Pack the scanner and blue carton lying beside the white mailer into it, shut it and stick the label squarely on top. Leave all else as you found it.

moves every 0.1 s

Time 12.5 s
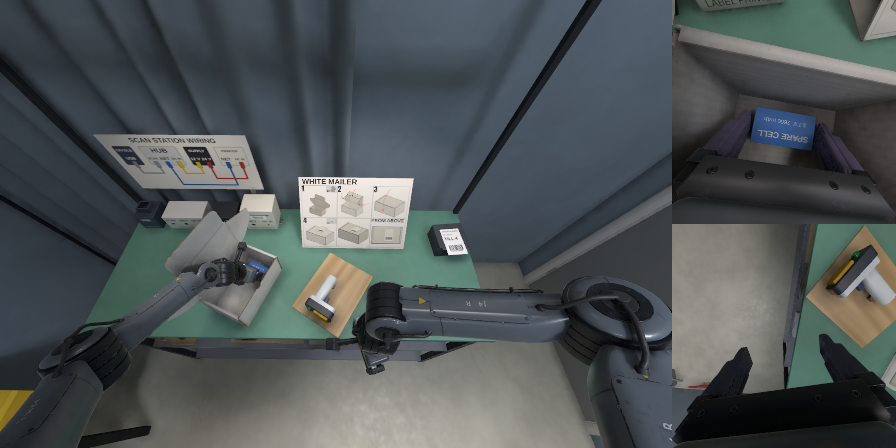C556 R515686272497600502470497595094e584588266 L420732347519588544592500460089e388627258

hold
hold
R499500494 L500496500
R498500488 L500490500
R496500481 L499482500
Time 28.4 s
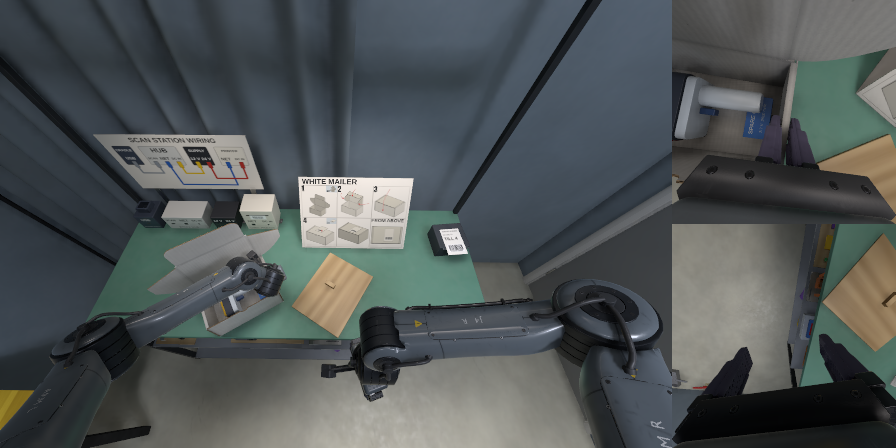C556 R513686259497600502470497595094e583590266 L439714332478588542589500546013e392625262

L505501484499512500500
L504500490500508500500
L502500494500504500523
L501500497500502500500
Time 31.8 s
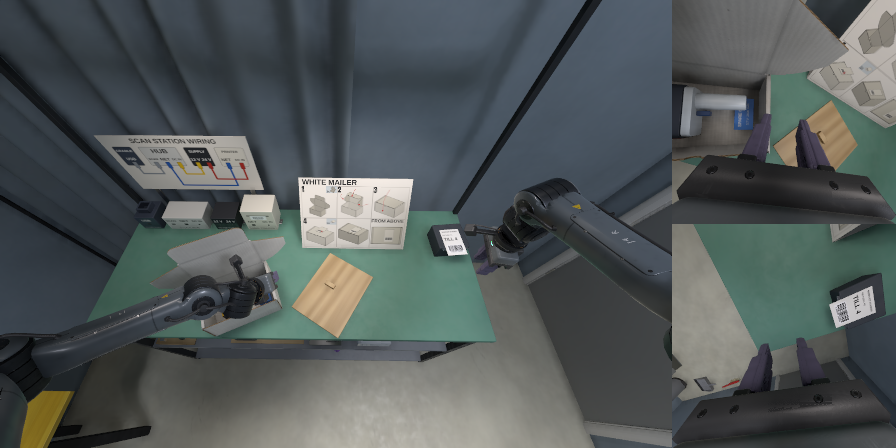C556 R605670328499600499518501598036e609574260 L448692328507582557595477522036e373612257

R506500504
R502500501
hold
hold
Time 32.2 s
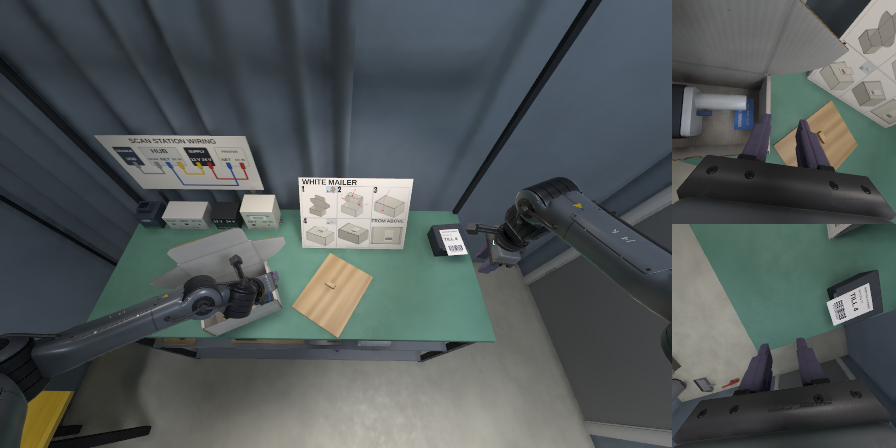C556 R602670324500600500518500598036e604574256 L444692323507582557595477522036e369612252

hold
B500501501
B500506507
B498515519
B496525533
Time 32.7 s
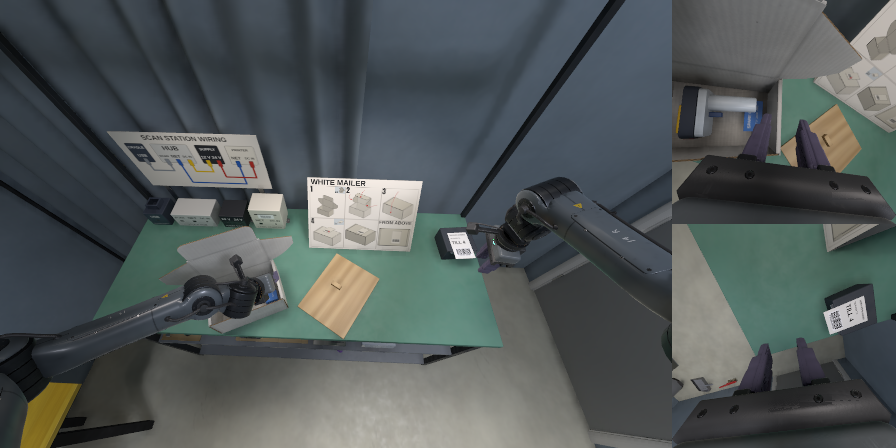C556 R604668333500600500517500599036e609572262 L447690329506582557594476524036e374611259

B496535545
B495543555
B494549563
B493553569
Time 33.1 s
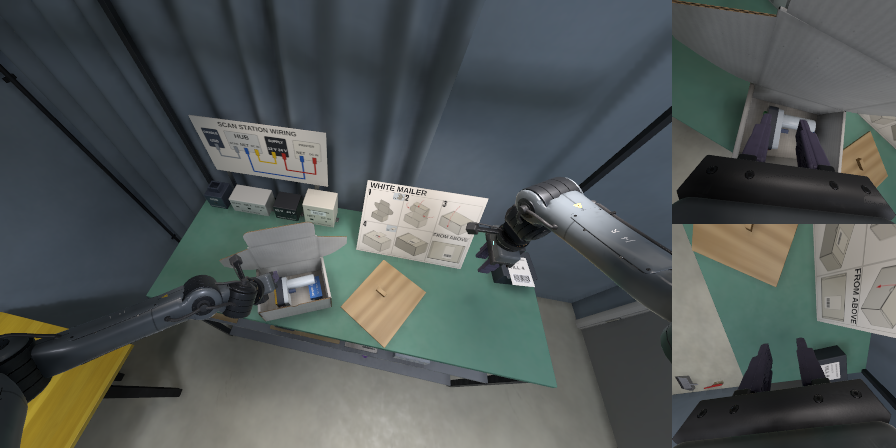C555 R599668335500600500515500599036e608572263 L441690328505582557594477526036e373610257

L499501499 B493555572
B493555572
B493554570
B493550565
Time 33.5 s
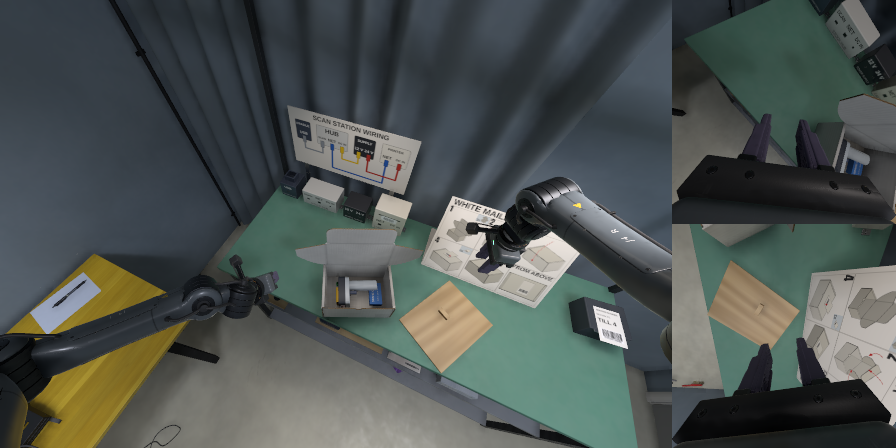C556 R597667335500600500515500599036e605571263 L439689329505582557594477525036e371609258

B494544557
B496536547
B497527535
R502499500500500500500 B498517523
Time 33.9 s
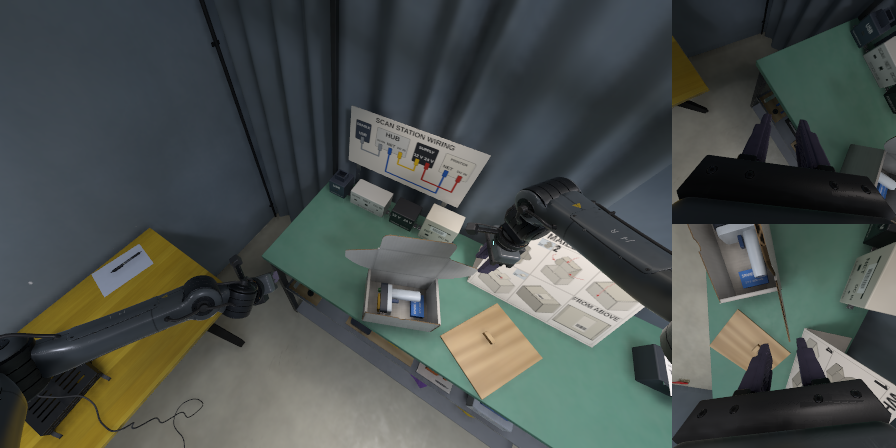C556 R604668330500600500516500599036e609572261 L446690326506582557594477524036e375610254

B500507510
hold
hold
hold
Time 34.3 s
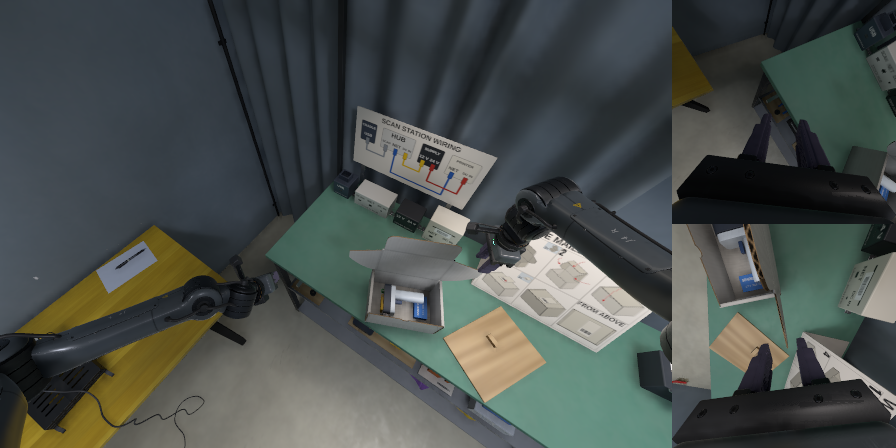C554 R605667338500600500516500599036e608571270 L447689334506582557594477524036e373609261

hold
hold
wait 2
L501500500
L505501501499503500500
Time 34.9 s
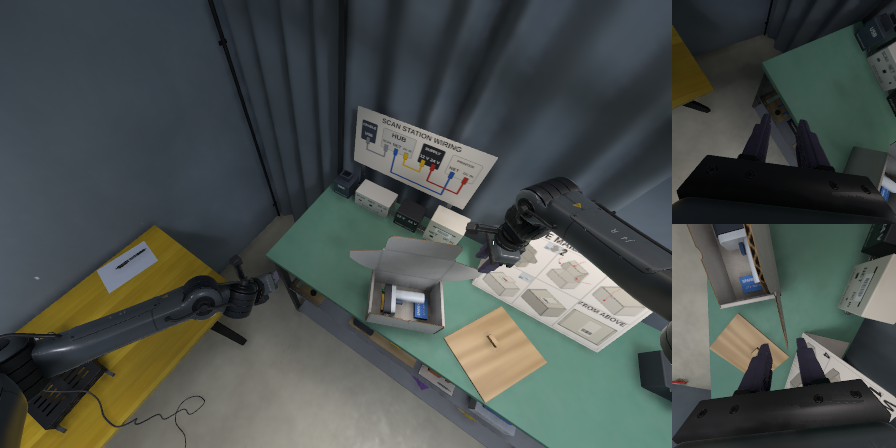C555 R605667338500600500516500599036e608571270 L447689334506582557594477524036e374609261

L514504502498507501500
L524506503498512501500e512502514
L534508503497517501500e517502520
L541508504496522503500e523502525
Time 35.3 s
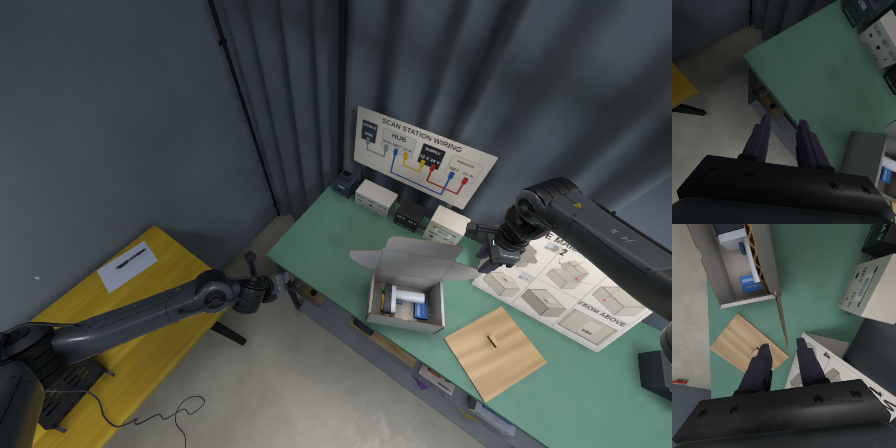C555 R605667338500600500516500599036e608571270 L457691335514584552597479508036e379610267

L548507502496526504500e529500529
L550504502496529505500e533496532
L550502502496532506500e537491535
L546499502497534507500e539485536
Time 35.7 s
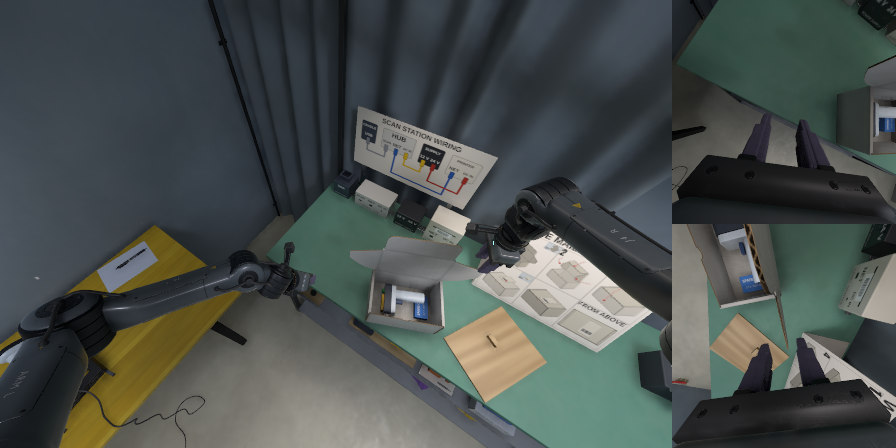C555 R605667338500600500516501599036e608571270 L479694337528589537593485466036e393609281

L540495502497534509500e541480535
L533491503497533510500e543476532
L525487506498531511500e541471528
L517485508499527512500e540469524
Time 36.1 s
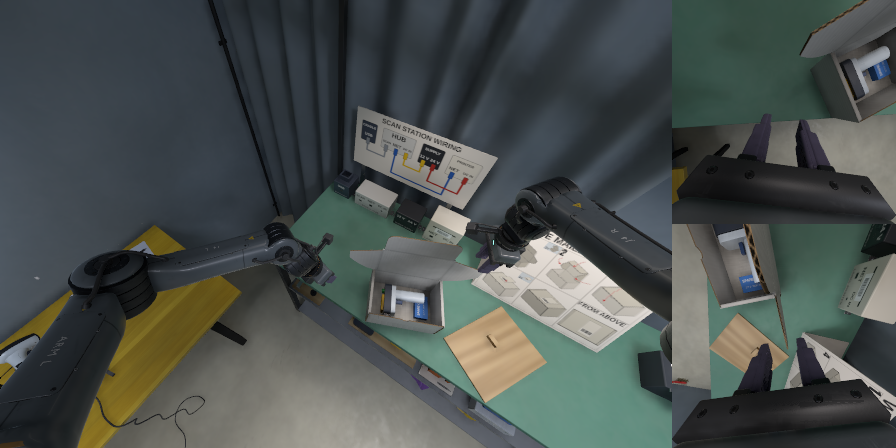C555 R605667338500600500516500599036e608571270 L494690339528594519565495424036e411598296

L510482510499524511500e536470519
L506481511499520510500e531471514
L502482510500515509500e527473511
L501484508500511508500
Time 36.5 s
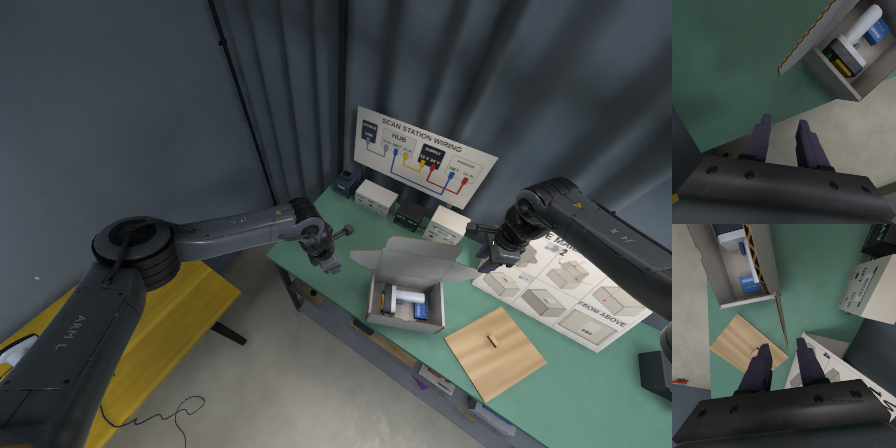C554 R605667338500600500516500599036e608571270 L497682343518598511539503408036e425585303

L500488506500508506500
L500494504
hold
L500500499
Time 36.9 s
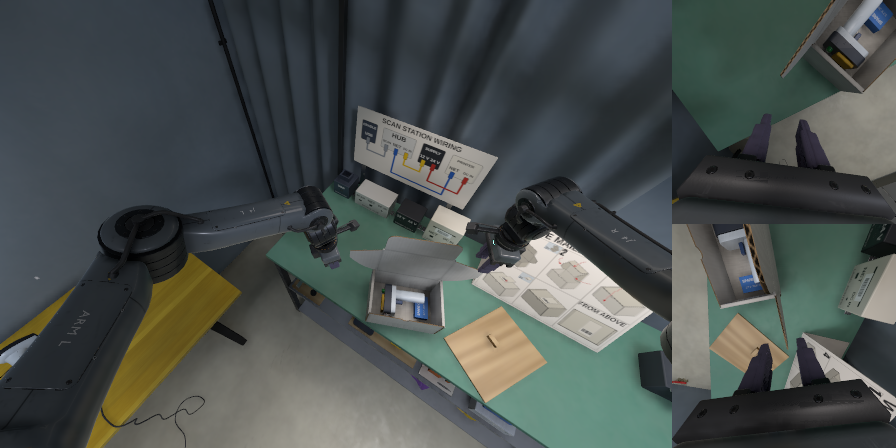C555 R605667338500600500516500599036e608571270 L497679345513599509532505405036e429582304

hold
L500500500
L500499501500501500500
L502497502499504499500
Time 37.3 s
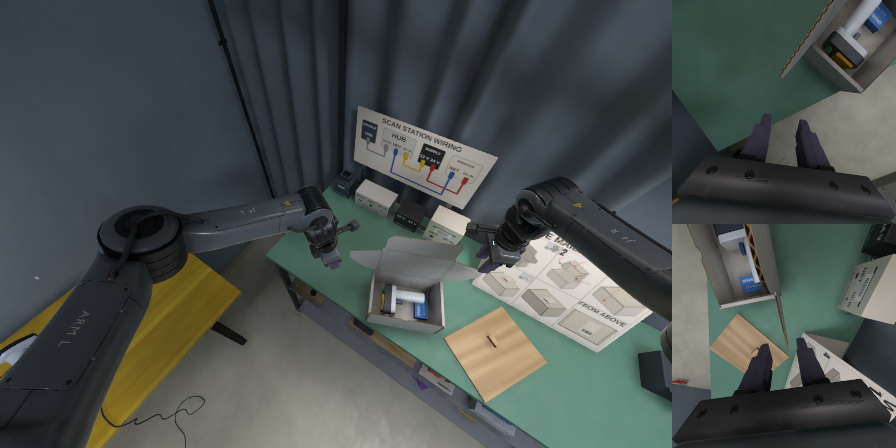C555 R605667338500600500516500599036e608571270 L497679345513599509532505405036e429582304

L506492504499508497500
L510485507498513494500
L513480511498518492500
L517477513498521490500
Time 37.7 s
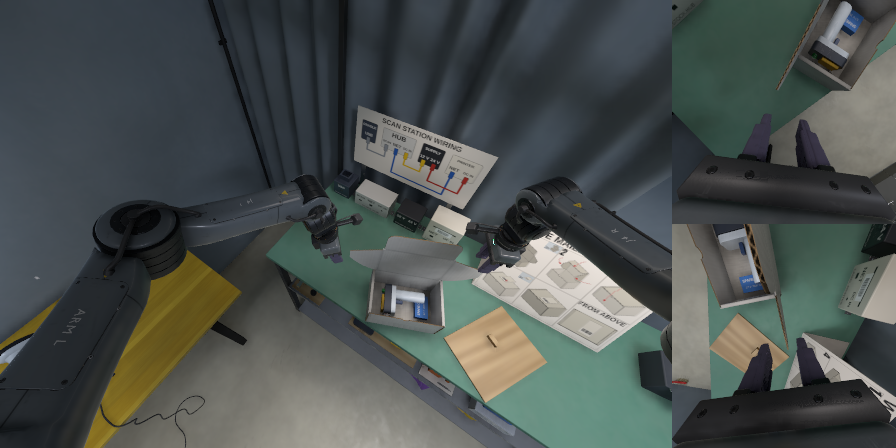C555 R605667338500600500516500599036e608571270 L501673348523597503513500401036e430579305

L520479513498521489500
L520486512499518491500
L518496509500513494500
L514503505500507496500
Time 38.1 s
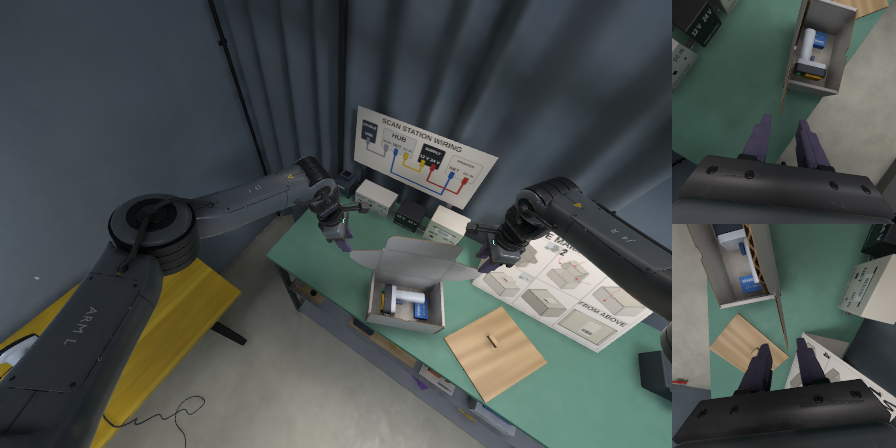C554 R605667338500600500516500599036e608571270 L510667353535593494485499401036e438576305

L508505502500503498500
L503504500
hold
hold
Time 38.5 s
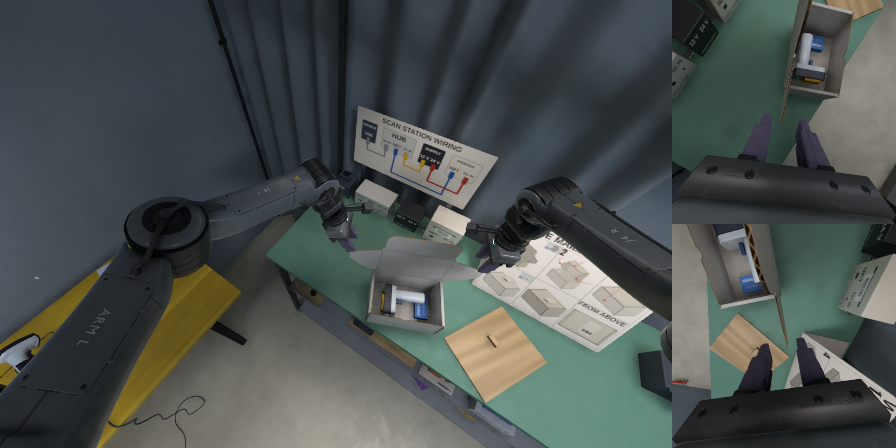C555 R605667338500600500516500599036e608571270 L512668354537593493483499402036e441578305

hold
R500503500 L501503500
R501507500 L503507500
R501513500 L504511498500499500500
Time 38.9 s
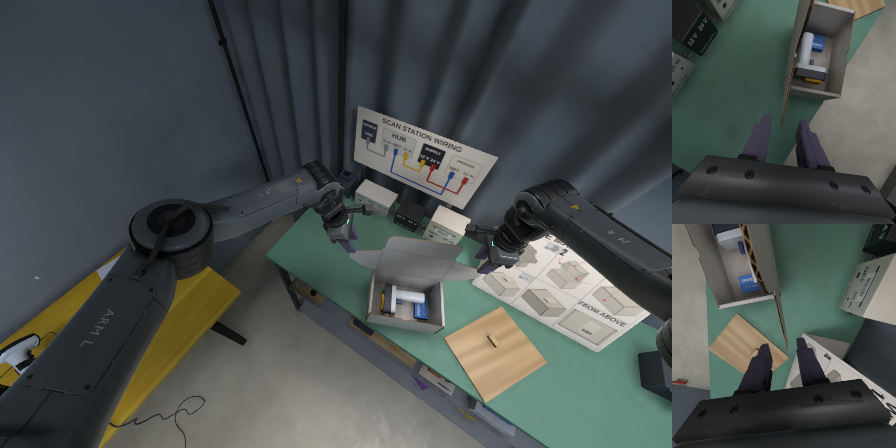C555 R605669338500600500516500599036e608572270 L513670354537593493483499401036e442579305

R501517500 L506514498
R500519500 L507517498
R501519500 L507519498
R501516500 L505516499
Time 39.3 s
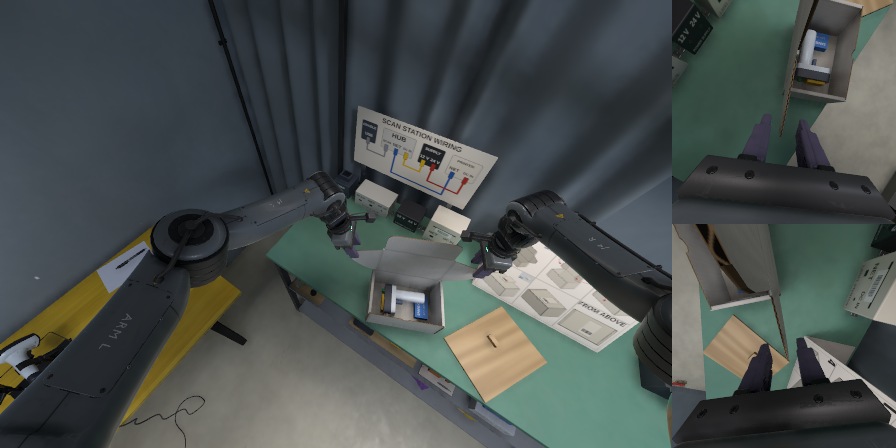C555 R606677338500600499516501599036e605576271 L515678353537593493484499401036e446583304

R500513500 L505511499
R500508501 L503507499
R500505500 L502504500
R500502500 L501502500
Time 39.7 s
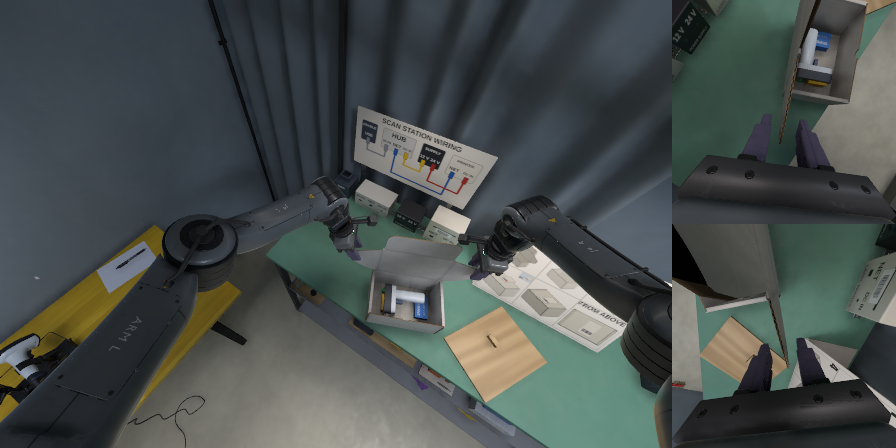C555 R605681338500600499516501599036e604579272 L517681353537593493484499401036e449585303

hold
R500500500500500500464 L500501500500499500464
hold
hold
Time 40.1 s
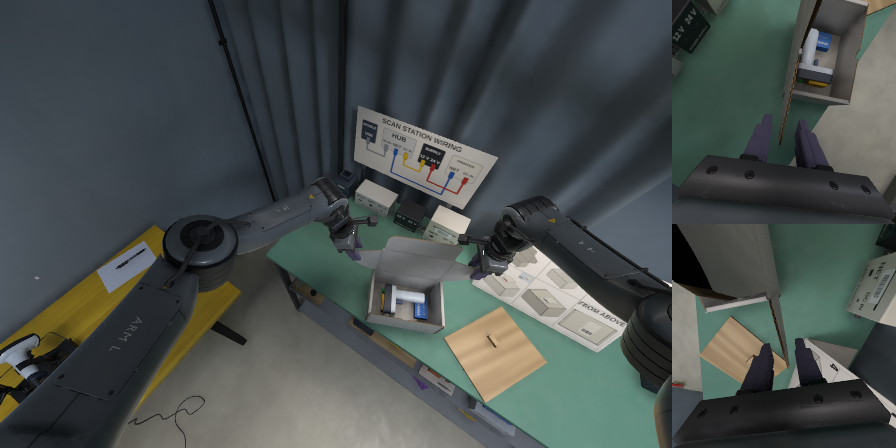C555 R605681338500600499516501599025e604579272 L517681353537593493484499401026e449586303

hold
hold
hold
hold
hold
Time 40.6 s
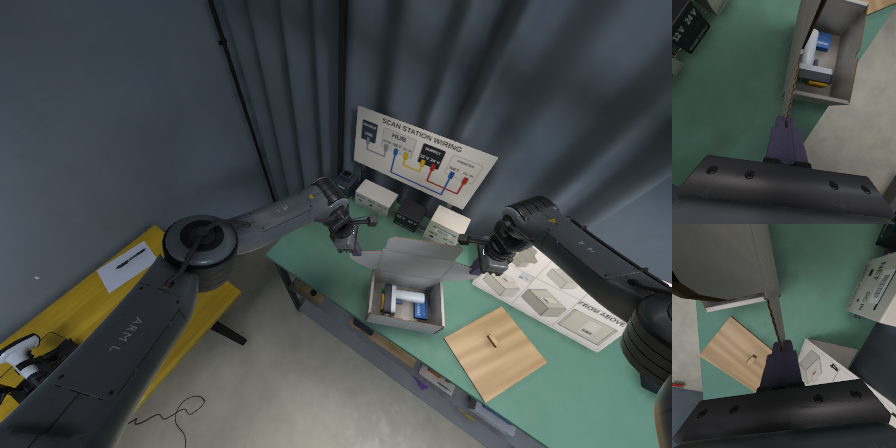C555 R605681338500600499516501599002e604579272 L517681353537593493484499401002e449586303

R500500498500504500500 L499500498500497500500
R499500495500508500500 L499500495500492500500
R497500491500515500500 L500500490500484500500
R494500487500523500500 L501500485500477500500
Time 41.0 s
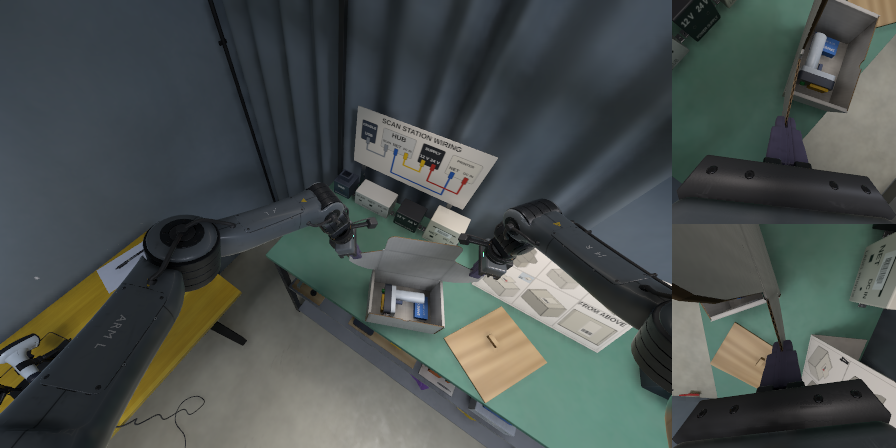C554 R605681336500600500529500596002e607579270 L517681350537593499498500400002e442586303

R491500484500528500500 L503500482500473500500
R489500484500530500500 L505500481500471499500
R487500485500531500500 L507500481499469499500
R486500486499531500500 L510500482499469500500
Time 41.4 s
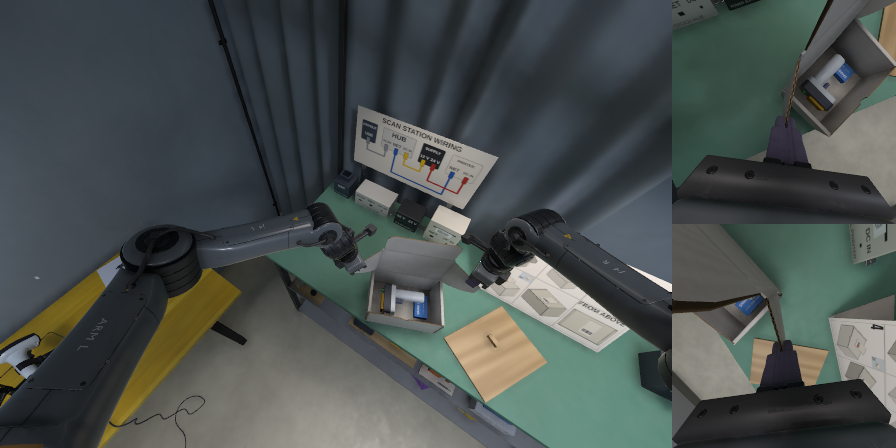C555 R600681328500600500572500569002e614581264 L518681341532593518548500412002e431591302

R485500488499531501500 L512500483499469500500
R484500490499531500500 L514500484499470500500
R482500492500531500500 L515500486500470500500
R481500494500531500500 L517500488500469500500
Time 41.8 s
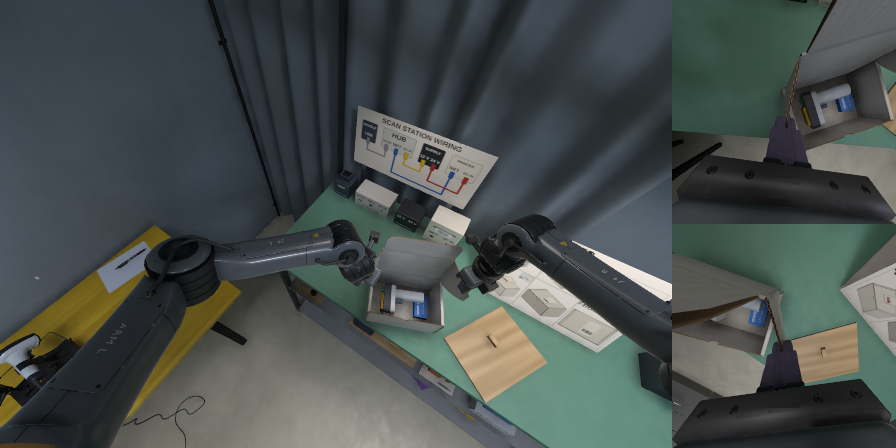C555 R592681324500600500596500527002e616584261 L524681335520593531583500444002e438597300

R481500496500531500500 L518501490499469500500
R481500499500530501500 L518501492500470500500
R483500501501527501500 L517501493500473500500
R486501500502523500500 L514502494501478499500
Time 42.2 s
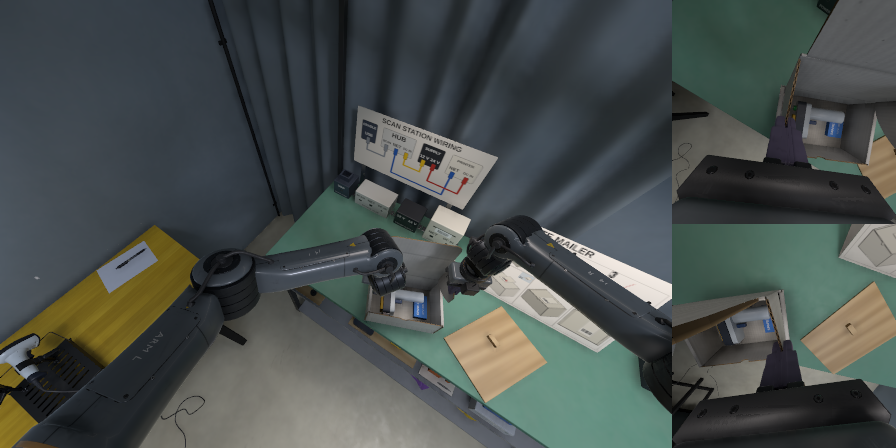C555 R585681324500600500599500484002e615587262 L532681332506593537599500485002e455601297

R490504497506515499500 L509505493505486498500
R494508492510507499500 L503508490510493498500
R497512488515502498500 L499512487515498497500
R498516486518499497500 L498516486518501497500
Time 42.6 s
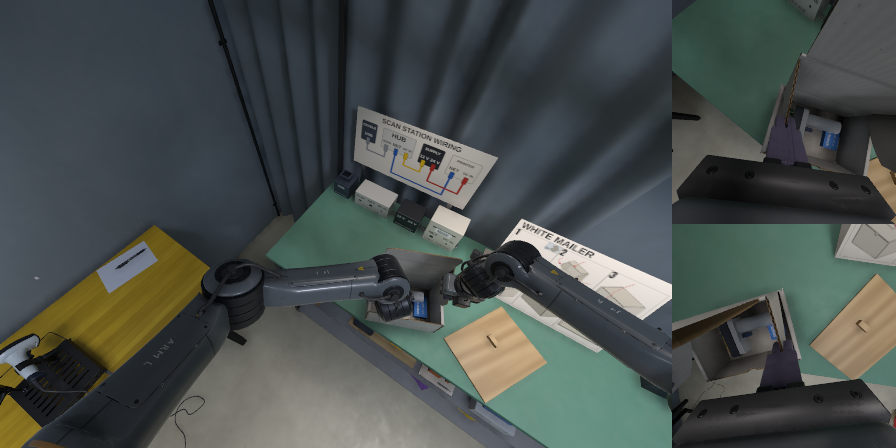C554 R582685320504598520597501475002e621590254 L533685328505584554600498494002e457605294

R498518485519499497500 L497518486520502497500
R498519485519498497500e518508466 L497518486519502497500
R498519487518498497500e514506471 L497518488518502498500
R499517489516498497500e509508476 L498516490516501498500
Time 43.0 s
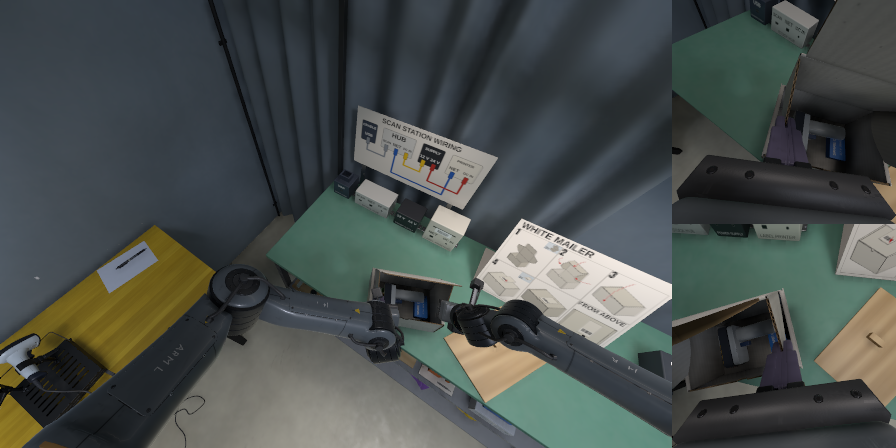C555 R582693315508588548597504477002e629594240 L532693322509564576600496491002e457608292

R499512493511499498500e505508483 L498512494512501499500
R499508495506499499528 L499507496507501499500
R500504498 L499503499
hold
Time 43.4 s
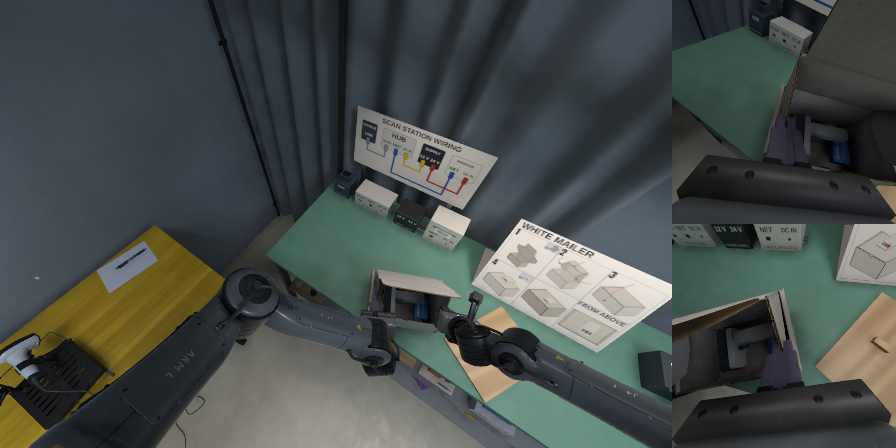C555 R582695313509583556598504479002e631596234 L531696321511557582599496489002e461608291

hold
hold
hold
R499500501500500500500
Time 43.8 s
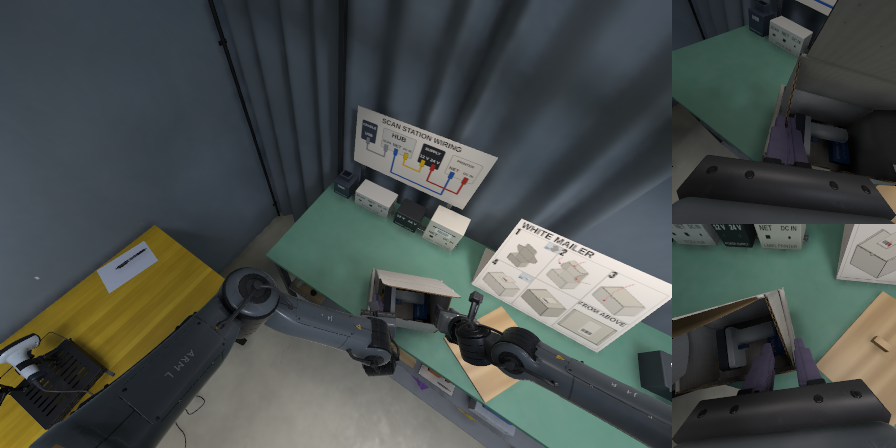C555 R582695313509583555598504479030e631596234 L531695321511557582599496489002e461608291

hold
R500500500
hold
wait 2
R499496498
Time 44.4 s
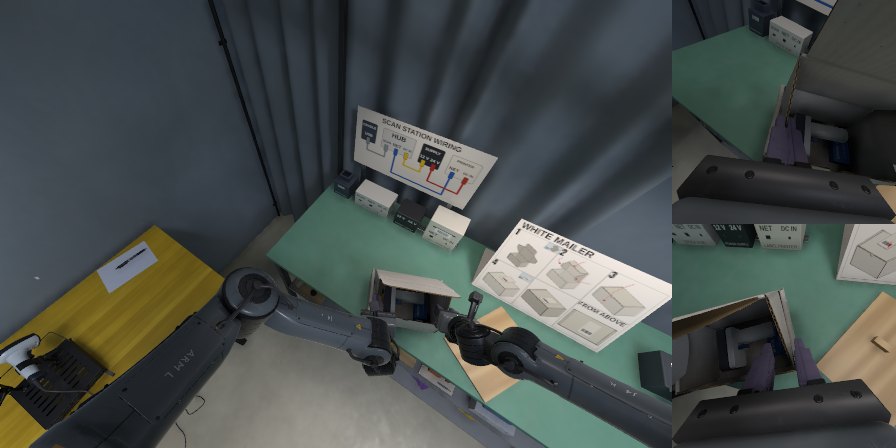C555 R582695313509583555598504479030e631596234 L531695321511557582599496489002e461608291

R500492495
R504487491
R511482488
R522480489 L500500500501499500500
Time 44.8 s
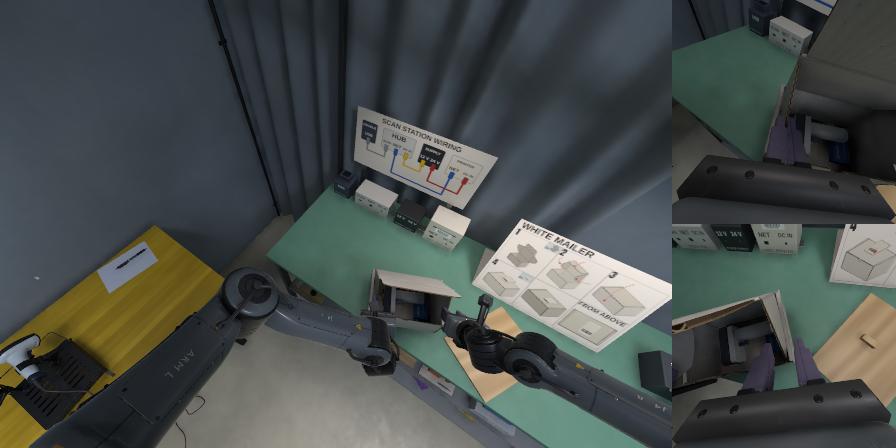C555 R585688308509583555598504479030e634593230 L531695321511557582599496489002e461608291

R532480493
R535478502500502502500
R531476513500504505500
R521475524499508508500
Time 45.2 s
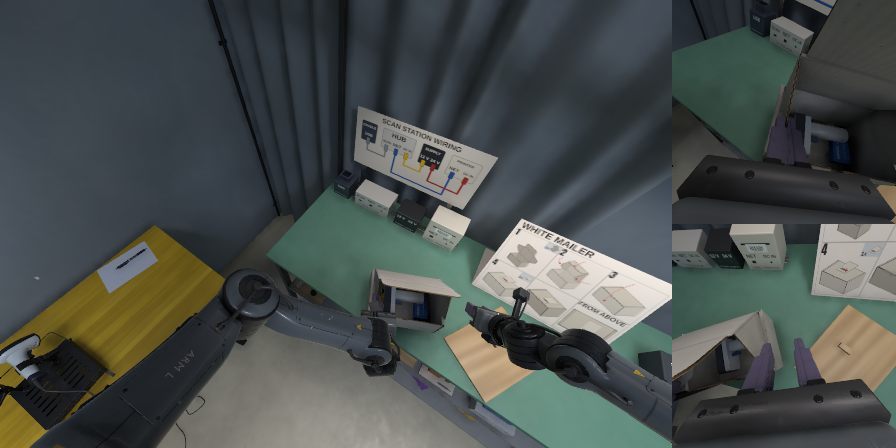C555 R599678311507583555596509474030e638585221 L531696321510557582599496490002e461609291

R509475531498511512540
R499478534498515516540
R493483531497518518540
R487488528495520519540e492500526
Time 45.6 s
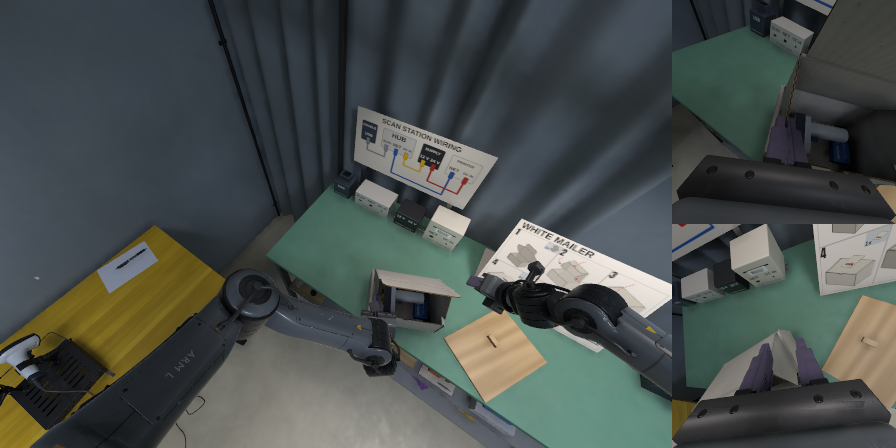C555 R598670325498587550582530451041e637584229 L531696321510557582599496490002e461609290

R484491524495522520540e489501528
R480493520494523520500
R477495516493523520500
R473494513493522519500
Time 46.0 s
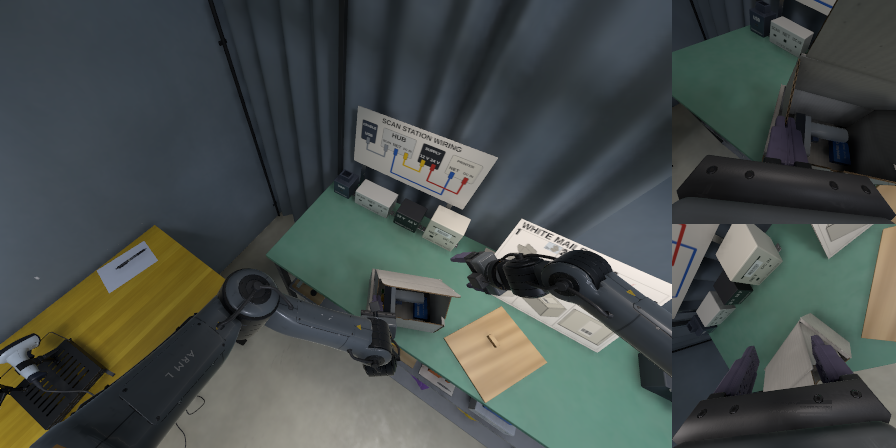C555 R588667334488589543548544424074e632585239 L531695321510557582599496490002e461609291

R470492509492522518500
R466490506491521517500
R463487504491520516500
R461484502492519515500
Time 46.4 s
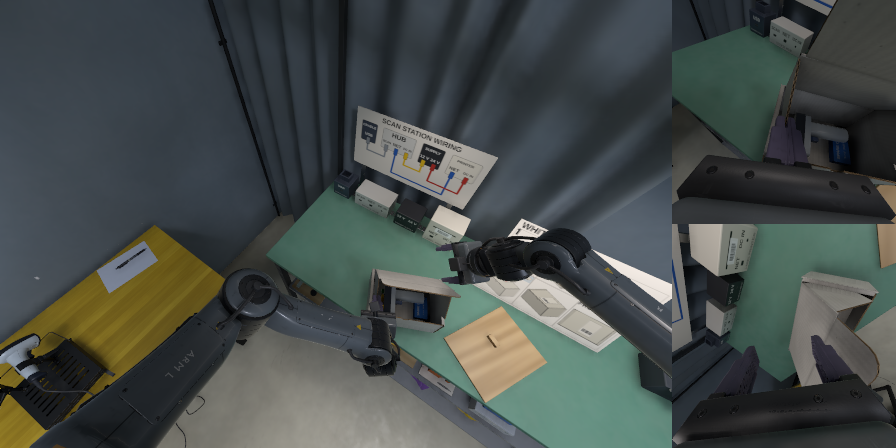C555 R573661336477590537510540409074e627587247 L531695321510557582599496490002e461609291

R459484500492517513500
R461487497493513510500
R465490495495510508500e490501513
R474495495497506505500e493500509
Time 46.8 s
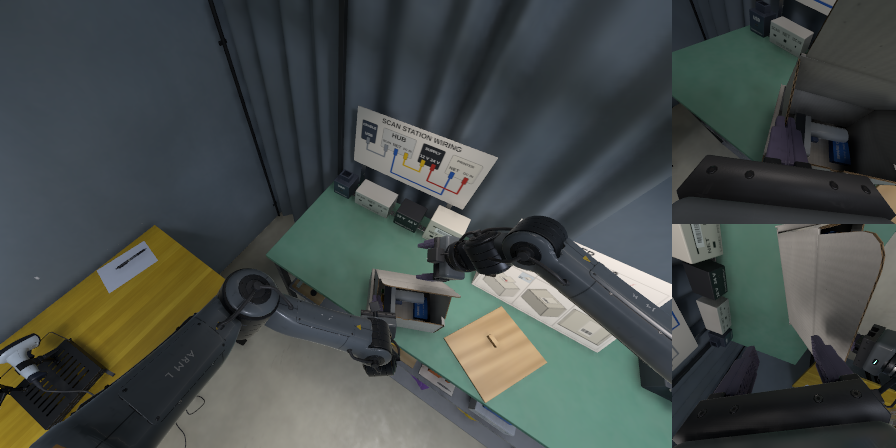C555 R556656334471590533487531406074e622589253 L531695321510557582599496490002e461609291

R484498497498503502500
R493499498
hold
R500500500
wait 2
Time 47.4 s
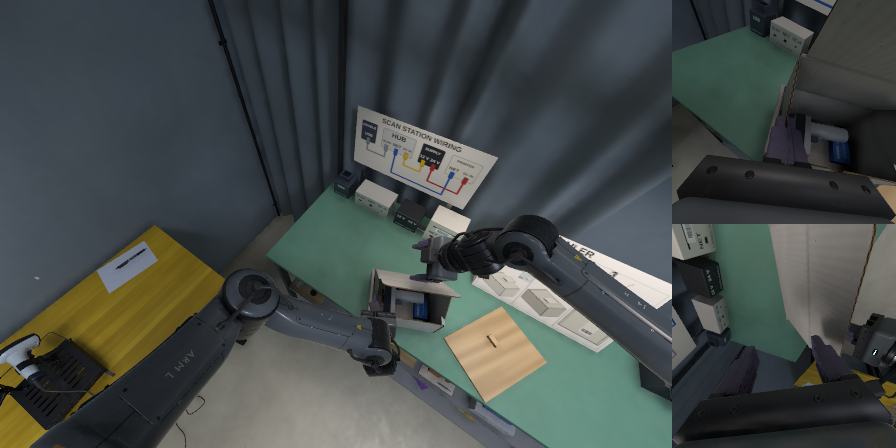C555 R553656333471590532485529406074e621589255 L531695321510557582599496490002e461609291

R499502497
R498506493
R497511487
R497515482
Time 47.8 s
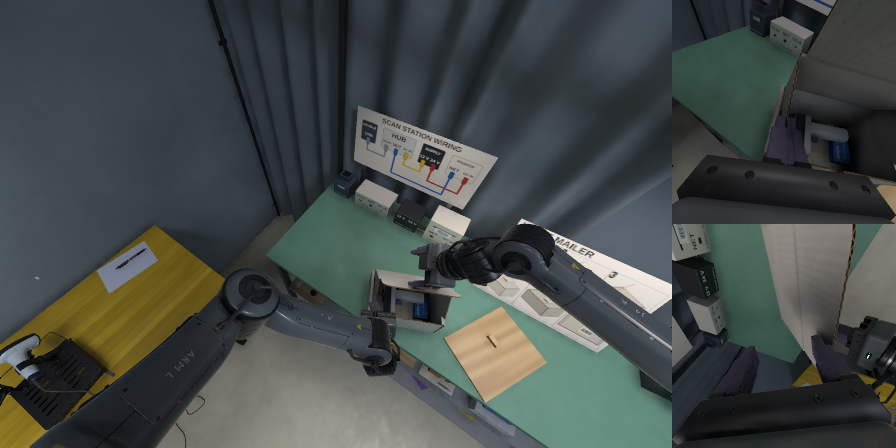C555 R552659329471590532485529406074e622590253 L531695321510557582599496490002e461609291

R497520482
R497524484
R498527488
R499527493
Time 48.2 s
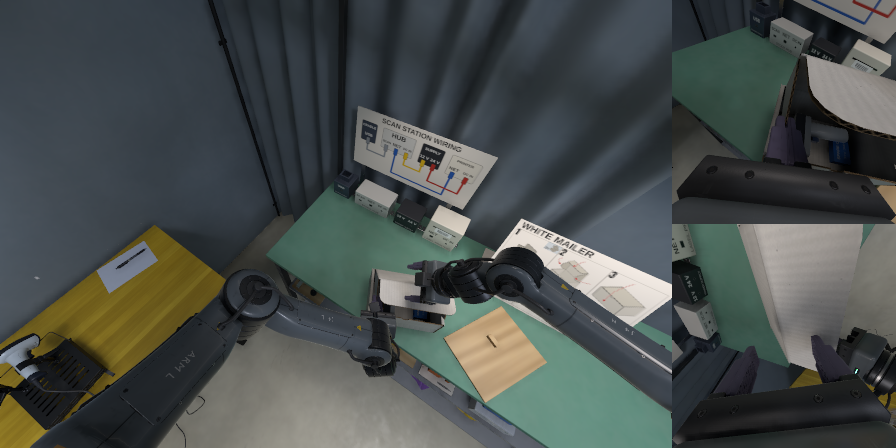C555 R551669323471590532485529406074e623594249 L531696321510556582599496490002e461609290

R500521497
R500514499 L500499501500500500540
R500508499 L500499501500500500540
L500499500500500500540
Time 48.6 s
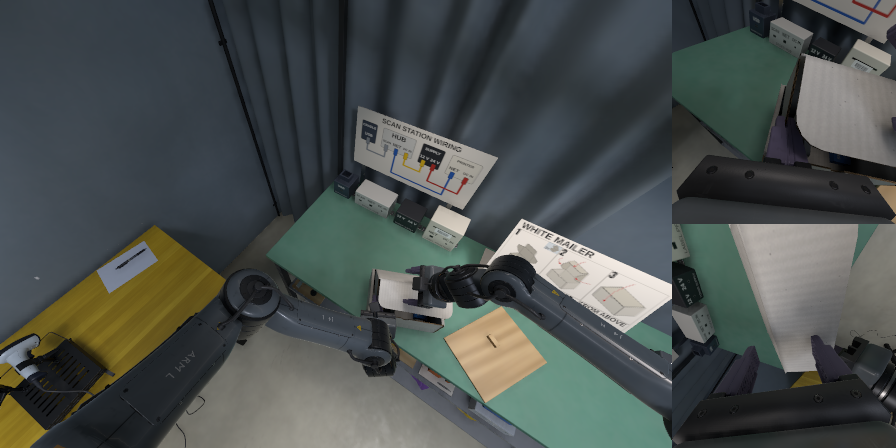C555 R551673323471590533485529406073e622597248 L531696321511556582599496490002e461609290

L500499500500500500540
R500502499500501500500 L500500500499500500540
L500501499499500500540
L500501499500500500531
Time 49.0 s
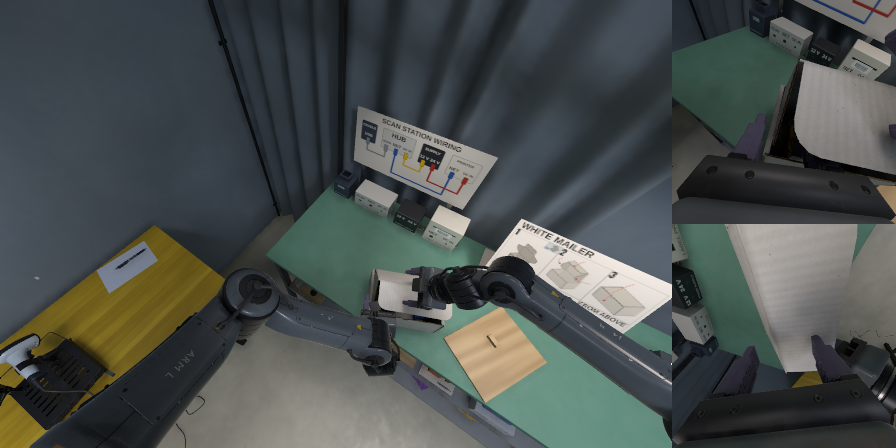C555 R551674322471590532485529406074e623597248 L531695321511556582599496490056e461609291

hold
L500500500
hold
L499499499
L499496495
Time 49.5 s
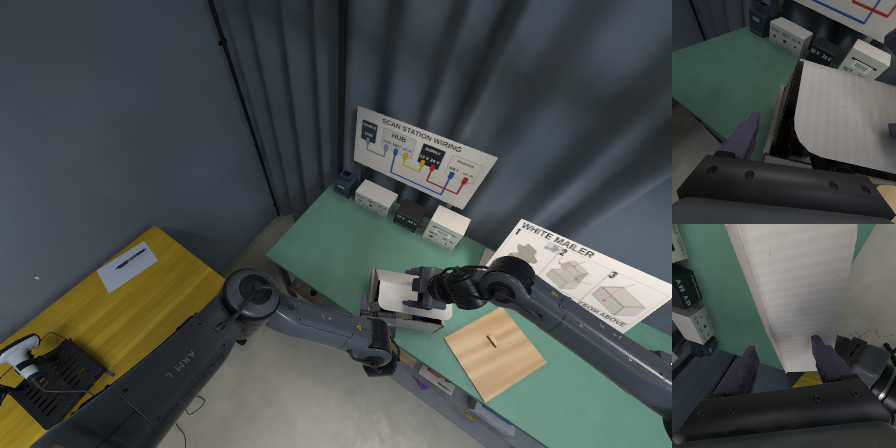C555 R551674322471590532484529405074e623597248 L531695320511556582599496490066e461609291

L497493490
L491490486
L482489486
L469493494
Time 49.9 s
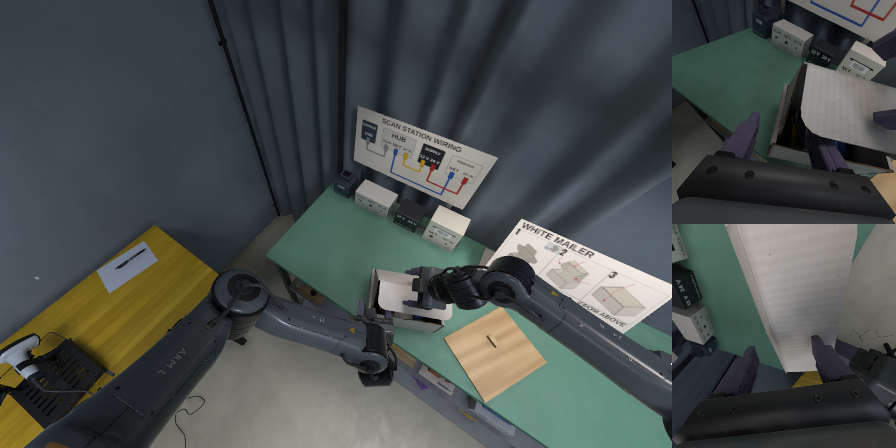C555 R551674322471590532484529405074e622597248 L527691315511556582599496490066e454611291

L459498504
L456501512498500500500
L463504516495501499500
L480508520487503498500
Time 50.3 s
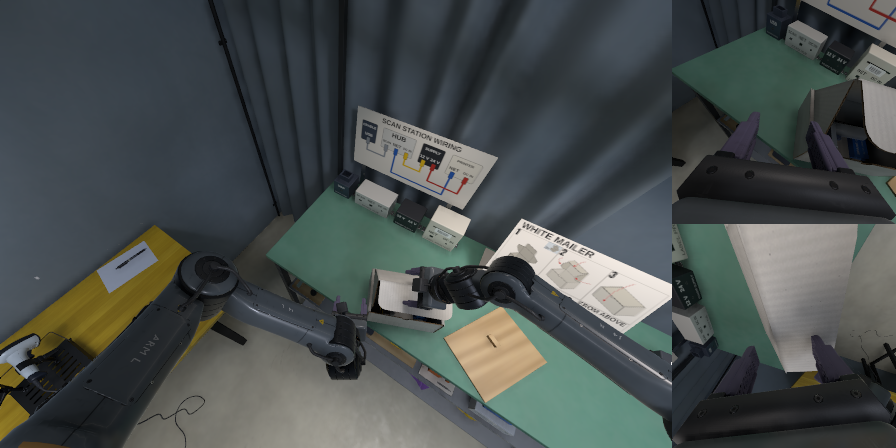C555 R551674322471590532485529405074e623597248 L510691319512559580599495489066e442603298

L499511522479505497500
L512513523475506496500e497466511
L518514521475506496500e498480506
L521517519482504497500e506498500
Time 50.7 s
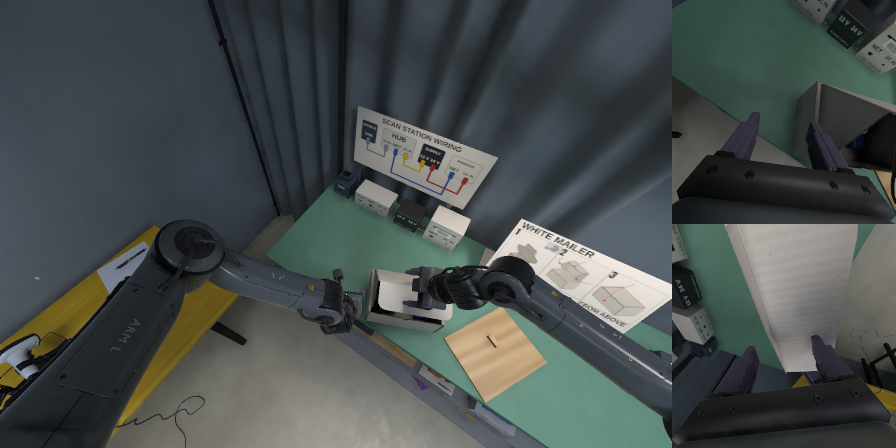C554 R551674322471590532485529405074e623597248 L513697328521581554598485485066e440589303

L520520516489503498500
L516520509494502499500e509517494
L508517504e502521493
L503513500
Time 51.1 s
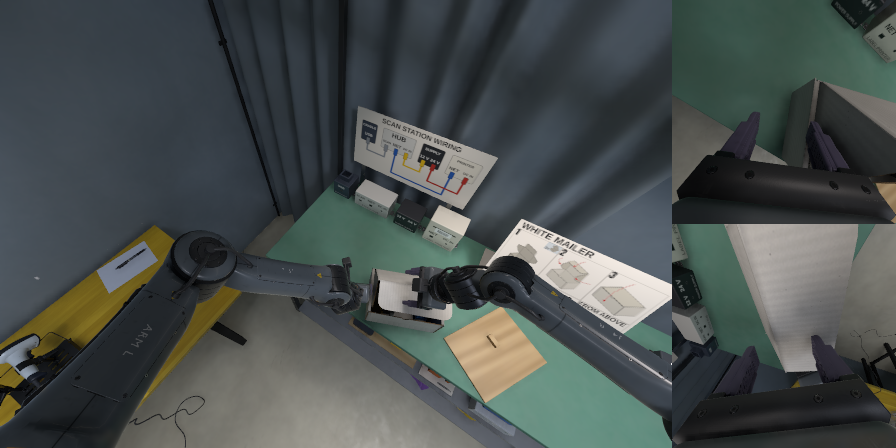C554 R551674322471590532484529405074e622597248 L519706333524586545597481484066e444595300

L500508500
L499506501
hold
hold
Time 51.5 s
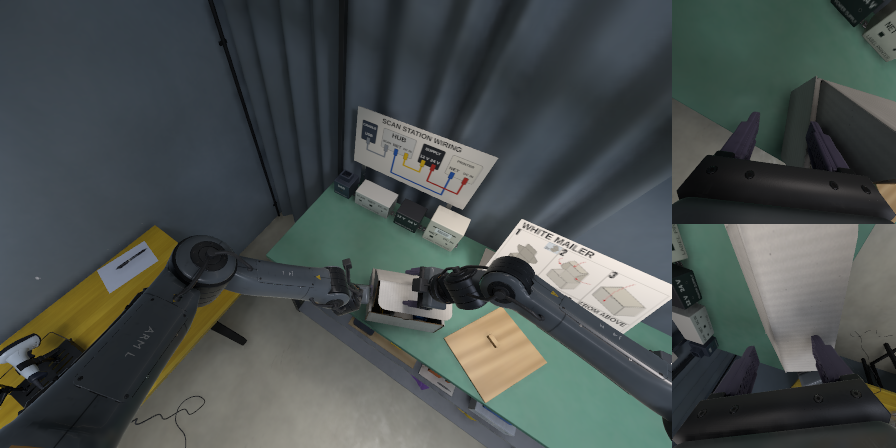C554 R551674322471590532484529405074e623597248 L520707333526586544596480483065e443597300

R501504502
R501508503
R501515505
R501521506
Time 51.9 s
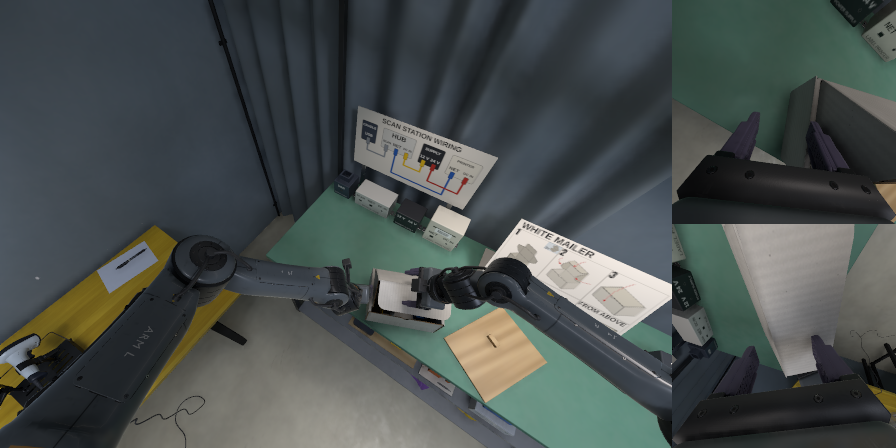C555 R551677323471590532484529405074e622599248 L520707333526586544596479483066e443597300

R501525505
R500527504e494509502
R500527502e495509501
R500526500e495510499
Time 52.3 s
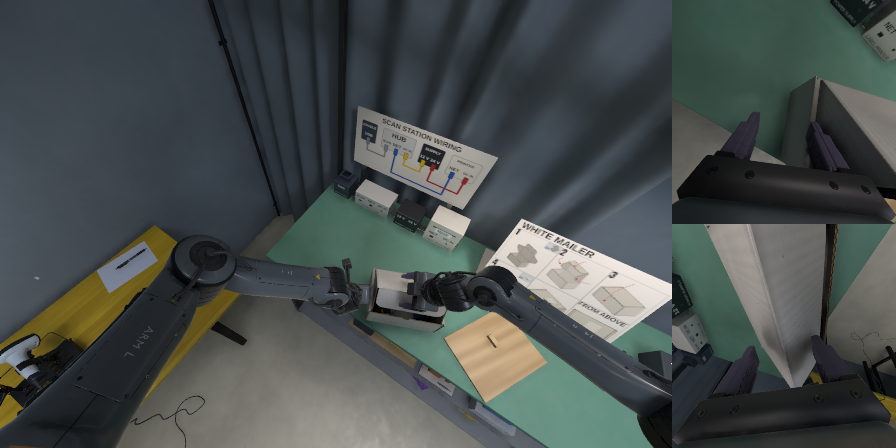C554 R551688324471590532484528405074e619603249 L520707333526586544596479483066e443597300

R500526497
R500524495500500500500
R499520493497500500500
R499516491493500501519
